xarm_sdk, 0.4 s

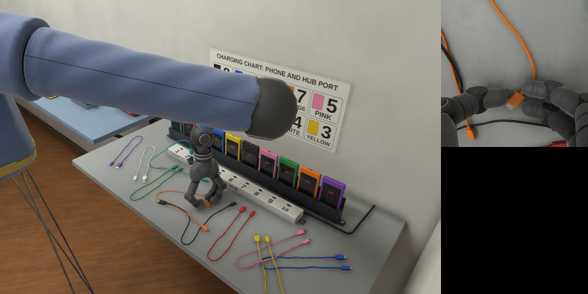R 601 -285 862, -6 -12 -99, 99 -8 -5, 18, tips 0 -21 158, 15 18 160, -15 21 161. Base. Camera 39 -950 1661, 58 61 -54, 73 -69 1
arm.set_servo_cartesian([601.2, -285.3, 861.7, -176.9, 6.9, 85.5])
arm.set_gripper_position(99)
arm.move_thumb(0.0, -20.8, 158.5)
arm.move_index(15.2, 18.2, 159.9)
arm.move_middle(-15.2, 20.7, 161.2)
base.move(0.0, 0.0, 0.0)

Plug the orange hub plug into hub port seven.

arm.set_servo_cartesian([601.3, -286.1, 871.1, -176.9, 6.9, 85.5])
arm.set_gripper_position(100)
arm.move_thumb(0.0, -21.0, 158.7)
arm.move_index(15.2, 18.9, 160.3)
arm.move_middle(-15.2, 19.4, 160.2)
